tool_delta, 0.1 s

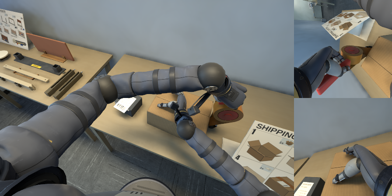R 103 541 418, -56 52 65, 67 -18 72, 96, tips 17 -12 123, 21 105 125, 4 107 126, -13 108 121, -24 102 103. L 293 413 315, 27 72 64, -82 -17 54, 14, tips 23 -31 125, 17 -64 126, 4 -57 125, -12 -50 120, -27 -55 109. Base. Head 12 53. Camera 695, 0 79 61, 100 0 0

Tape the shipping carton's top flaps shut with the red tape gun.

R485497509501498501492t475505497i500501499m500500500r497495501l494490505 L492509495498501501486t490464483i502530487m500505498r500500500l500500500
